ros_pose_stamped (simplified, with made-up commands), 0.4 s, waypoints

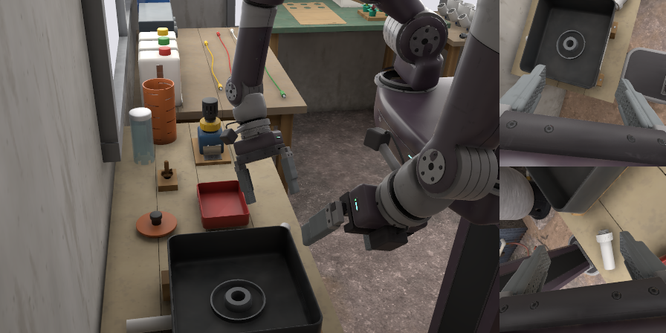R 365 -91 123, -19 55 -81, 77 -43 -47, 94. L 338 240 268, 31 -52 -79, -95 -12 -29, 94. Base. Camera 572 791 729, -15 -84 -51, -99 16 2
right_pose: {position: {x: 0.3646, y: -0.0909, z: 0.1229}, orientation: {x: -0.843, y: -0.442, z: -0.048, w: 0.302}}
right_gripper: {position: 0.0940}
left_pose: {position: {x: 0.3380, y: 0.2399, z: 0.2675}, orientation: {x: 0.681, y: -0.658, z: 0.310, w: 0.086}}
left_gripper: {position: 0.0940}
base: {forward: 0.0000, left: 0.0000, turn_left: 0.000}

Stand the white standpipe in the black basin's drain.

right_pose: {position: {x: 0.3542, y: -0.0979, z: 0.1110}, orientation: {x: -0.927, y: -0.176, z: -0.005, w: 0.331}}
left_pose: {position: {x: 0.3381, y: 0.2399, z: 0.2675}, orientation: {x: 0.681, y: -0.658, z: 0.310, w: 0.086}}
base: {forward: 0.0000, left: -0.0002, turn_left: 0.000}
